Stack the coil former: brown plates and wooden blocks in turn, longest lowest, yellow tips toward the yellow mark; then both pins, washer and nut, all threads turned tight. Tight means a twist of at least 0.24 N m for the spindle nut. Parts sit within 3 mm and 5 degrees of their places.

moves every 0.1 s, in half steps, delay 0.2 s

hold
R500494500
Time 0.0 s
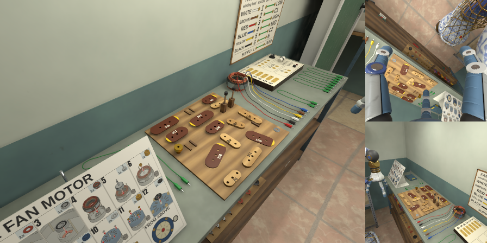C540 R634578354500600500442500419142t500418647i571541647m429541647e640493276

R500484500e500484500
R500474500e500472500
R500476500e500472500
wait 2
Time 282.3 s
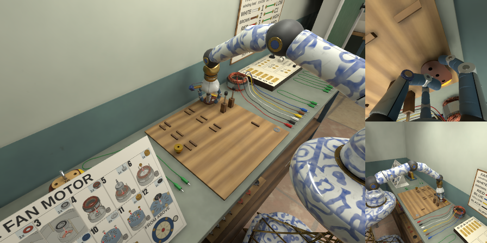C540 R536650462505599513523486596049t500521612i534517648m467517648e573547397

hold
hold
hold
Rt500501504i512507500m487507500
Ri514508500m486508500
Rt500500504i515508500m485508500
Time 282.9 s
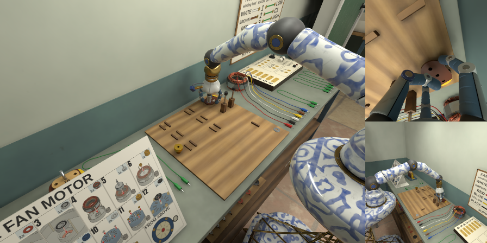C540 R536650462505599513523486596054t500522614i538520648m463520649e573546396

Rt500500503i515508499
Ri510505499m501499500
Rt500500498i499500500m505498500
Ri492497500m506498499
Rt500500497i490496500
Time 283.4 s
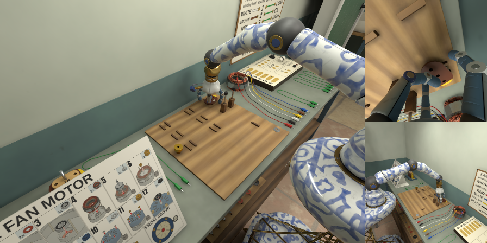C540 R536650462505599513523486596073t500522617i553528647m455524649e573546396

Ri493497500
Ri496499499m500501499
hold
Rt500500501
R500496500t500486516i483491500m516491500
R500486500t500451531i488494500m511494500
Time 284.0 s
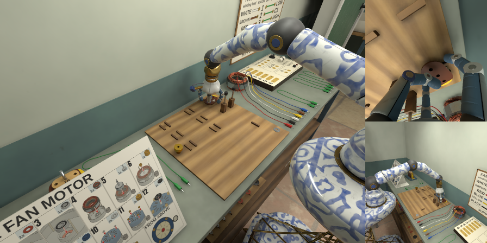C540 R536650462505599513523486596063t500522614i543524647m458524647e573546396

R500476500500498500500t500442528i496498500m504498499
R500472500500492500500t500450516i507505499m493505499
R499476502498484499500t500471505i511506499m489507499
R500482504498476499500t500484501i508505500m492505500
R502488505498472499500t500490499
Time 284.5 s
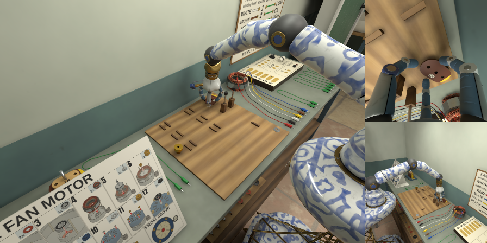C540 R536645462504599513519486597067t500461647i537522647m463521647e574542396

R502490505496470500500t500496498
R502492505496470500500
R501494507498470499500
R501494507498470499500
R499496506496470500500
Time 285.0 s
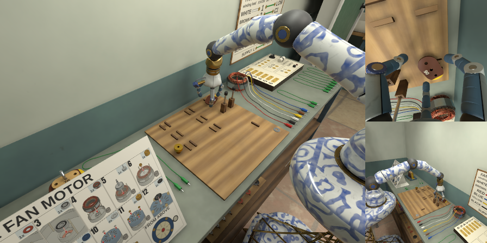C540 R536642463502599511492489599084t500450647i543525647m457525647e577542398

R500496509497470501500
R500496509498470499500
R501496507498470499500
R500498509496470500500
R502498510496470500500
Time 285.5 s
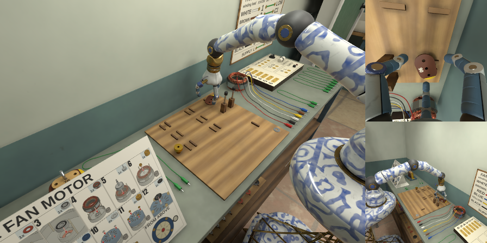C540 R536641465499600508461492592083t500450647i543525647m457525647e580543401

R502496510498470499500
R501496507498470499500
R499498506497470501500
R500498509497470501500
R502496510498470499500
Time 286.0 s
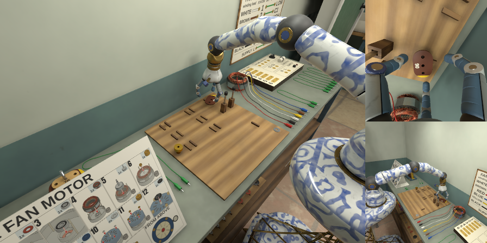C540 R536640467498600505439495579084t500450647i543525647m457525647e583547404

R500496509496470498500
R500496513496472498500
R502496514498476499500
R502496510
R501498503499496502500
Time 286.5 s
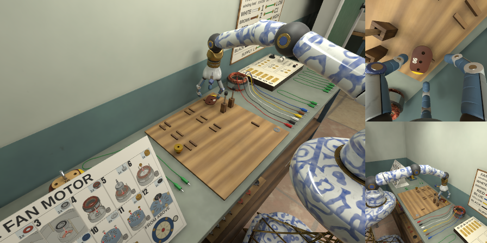C540 R536639470498600502419498559084t500450647i543525647m457525647e583554407

hold
R498500499500500500500
hold
hold
R502514501500490500500
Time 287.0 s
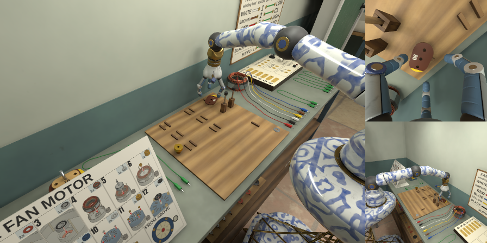C540 R536639471498600501417498556084t500450647i543525647m457525647e584555407

R504528502500482500500
R504536502500482500500
R503536499502486501500
R501530498
R500520500500498500500
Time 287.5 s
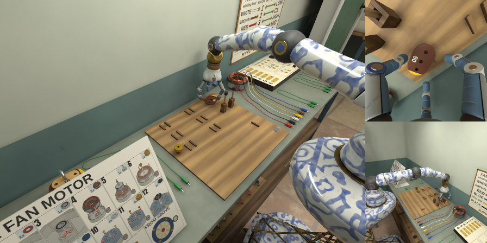C540 R536645471498600501411498546084t500450647i543525647m457525647e584559408

R500510500
hold
hold
hold
Rt500503500i498499500m502498500
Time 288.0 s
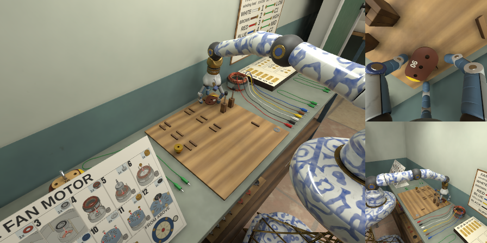C540 R536649471497600501411497545083t500450647i543525647m457525647e584561408

Rt500505500i496497500m504497500
Rt500505500
Rt500505500i496497500m504498500
Rt500505500i496498500m505498500
Rt500505500i495498500m505498500
Rt500505500i495497500m505497500
Rt500505500i495497500m505497500
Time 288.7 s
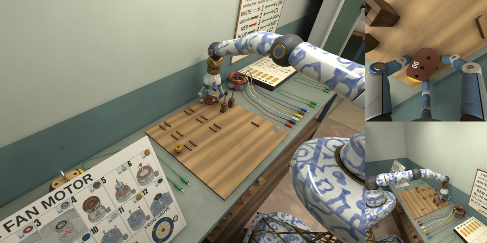C540 R536649471497600501411497545070t500458647i538522647m463522647e584561408

Rt500502499i498498499m502498499
Rt500505498i493496498m507496498
Rt500506498
Rt500506499
Ri495496499
Rm505495499
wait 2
R500498500
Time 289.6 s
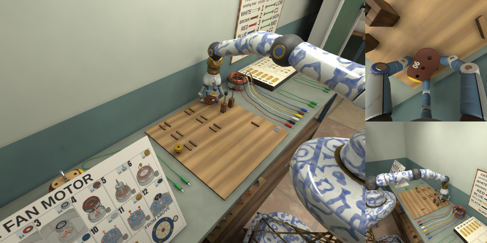C540 R536649471497600501411497545065t500459646i535520647m465520646e584561408

R500496500
R500492500
R500490500
R502486501
R500484500
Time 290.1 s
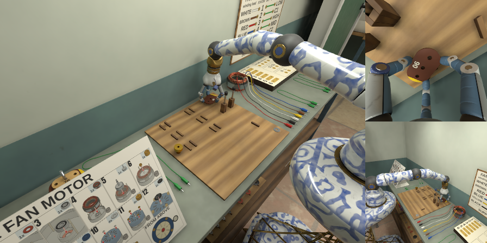C540 R536648471497600501411497545065t500459646i535520647m465520646e584560408

R500488500
hold
hold
R500486500
R500468500
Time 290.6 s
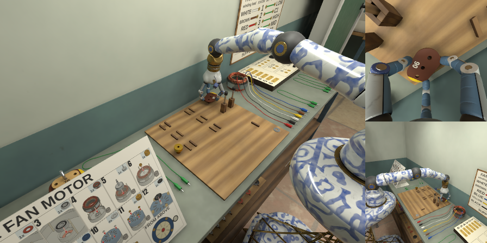C540 R536646471497600501411497545065t500459646i535520647m465520646e584558408

R500448500
R500430500
R501410498
R499396497500502500500
R494390490500504500500
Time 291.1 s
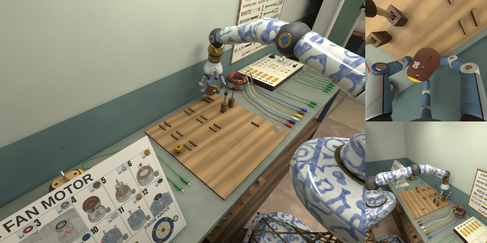C540 R536630471497600501411497545065t500459646i535520647m465520646e585549406

R483394480498506499500
R465410458498510499500
R448432438500512500500
R437458421500512500500
R432482414498512499500
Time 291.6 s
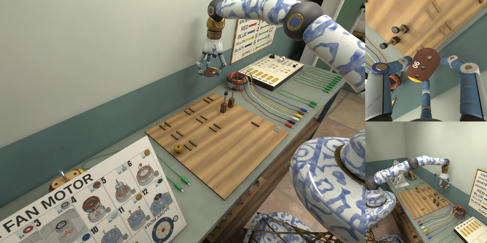C540 R529604462497600502414497551065t500459646i535520647m465520646e583534399

R428496412498512499500i496495499
R426500411498512499500
R426498411500512500500
R428500412500512500500
R428500412500512500500
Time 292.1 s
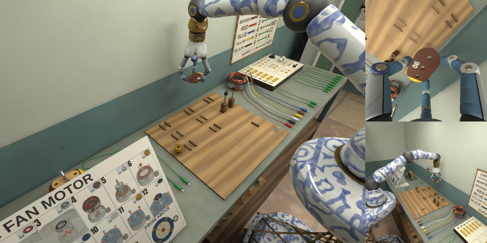C540 R510602438498600502421498561065t500459647i535520647m465520646e574528387

R428502412499512502500
R428504412499510502500
R428508412498510499500
R430516413498510499500
R433524416499506502500
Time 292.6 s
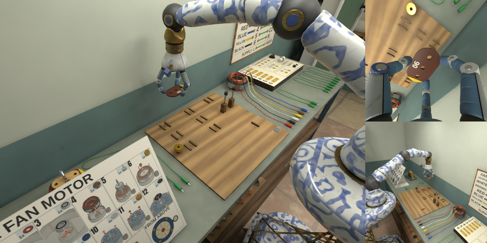C540 R490603414499600502428498569065t500459647i535519647m465520646e563531375

R443534431499504502500
R457542447
R474544471
R490536488
R499520497i495497499m504495499
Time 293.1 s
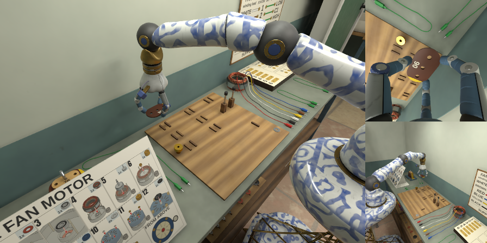C540 R477613397499600502431498572065t500459647i535519647m465520646e554542368

hold
R500500500
hold
hold
B501505500
B503513500
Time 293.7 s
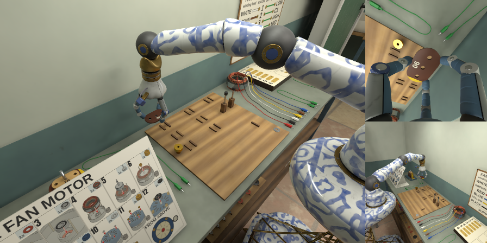C540 R477616397498600502431498572065t500459647i535520647m465520646e554543368

B505522500
B506530500
B507538500
B509545500
R498500499 B511551500
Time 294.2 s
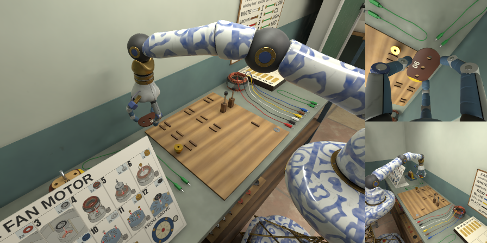C540 R469615389498600501431498572065t500459647i535520647m465520646e544543359

B512555500
Ri496495499 B512557500
B512558500
B512558500
B511557500
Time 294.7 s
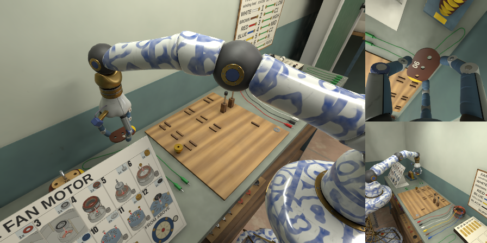C540 R447615369498600502431498572065t500459647i535520647m465520646e521543338

B511555500
B510550500
B509544500
B508537500
B506529500
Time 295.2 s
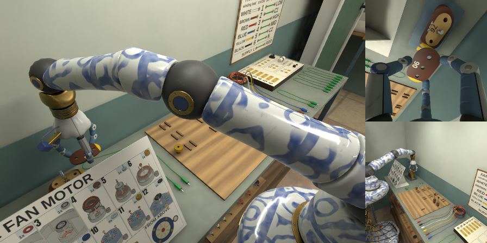C540 R423616347498600502431498572065t500459647i535519647m465520646e500543318

B504521500
B502512500
hold
hold
B500500500
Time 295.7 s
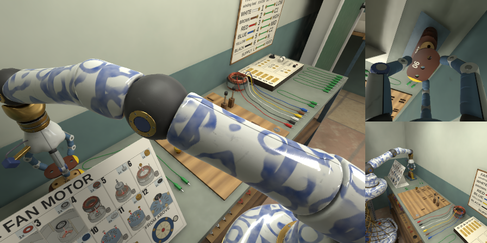C540 R415616340498600502431498572065t500459647i535519647m465520646e493543311

R497502496
R497504492
R499506493
R498506495498498499500
R497510496
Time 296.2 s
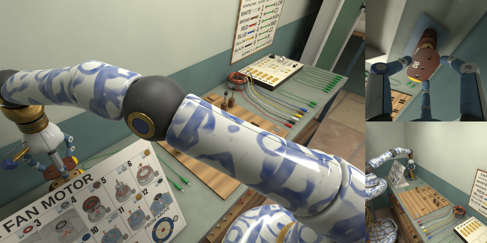C540 R415616339498600502431498572065t500459647i535519647m465520646e492543311

R498510499
R503510499
R503512499
R500498500
hold
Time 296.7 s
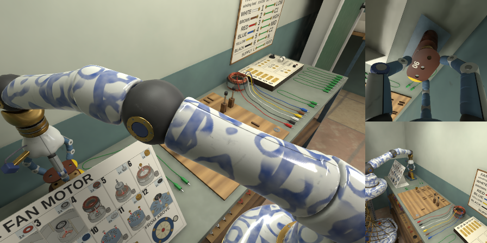C540 R415619338499600501430499571065t500459647i535519646m465520646e492545311

hold
hold
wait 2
R502500501
R502504501
R500508500
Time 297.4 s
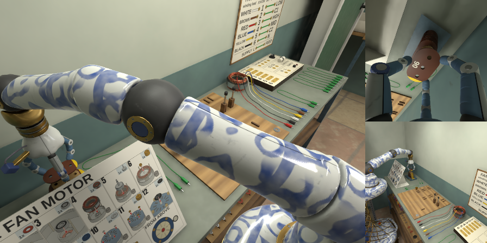C540 R415618338499600501430499571065t500459647i535519646m465520646e492545311

R499512502
R499510502
R502510501
R502510501
hold
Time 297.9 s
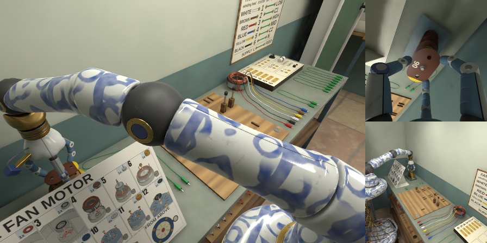C540 R415621338499600501430499571065t500459647i535519646m465520646e492546311

hold
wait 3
R500500500
hold
R500502500
hold
